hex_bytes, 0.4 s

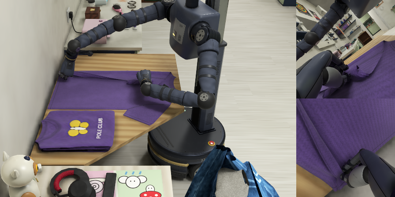R -460 1111 1833, -45 67 59, 1 67 -74, 0, tips 14 38 124, 22 52 126, 5 54 125, -13 54 123, -29 54 110. L 7 1108 1773, -10 74 67, 5 67 -74, 0, tips 15 -40 124, 21 -55 126, 2 -54 126, -13 -54 123, -29 -56 111. Base. Camera 1859, 1 57 82, 100 -2 0

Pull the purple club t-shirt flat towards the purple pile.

7F180A7D48008008009347F86FB81F8008D780E8008BB80080C89E7ED81289B7F07FA8167CE8008008009177F19178278027268048037667F180E7837F082077B7F1800800800
